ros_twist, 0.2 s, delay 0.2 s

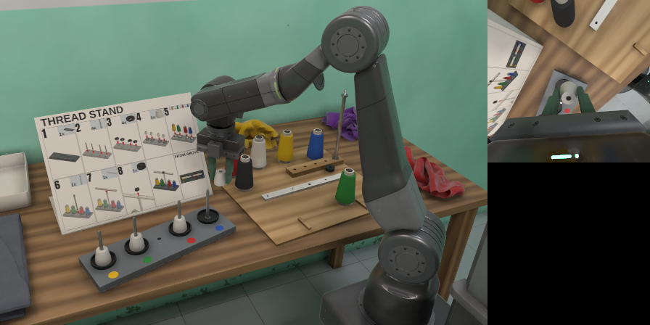R 482 252 136, 0 -1 -100, -73 -69 0, 33. Base. Camera -488 649 777, 78 -37 -50, -41 -91 3

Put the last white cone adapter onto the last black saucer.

twist: {linear: {x: -0.009, y: 0.035, z: -0.017}, angular: {x: 0.00, y: 0.00, z: 0.00}}
gripper: {position: 0.029}
cmd_vel: {linear: {x: 0.000, y: 0.000}, angular: {z: 0.00}}
